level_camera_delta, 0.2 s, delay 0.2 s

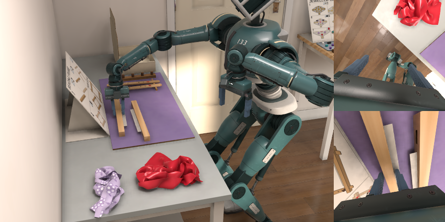R -249 935 1649, 3 98 -20, 98 0 18, 31. L 232 724 1295, 1 100 0, -64 0 76, 110. Base. Camera 971, -1 49 87, 100 2 0

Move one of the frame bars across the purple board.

R502490499500500500506 L500500500
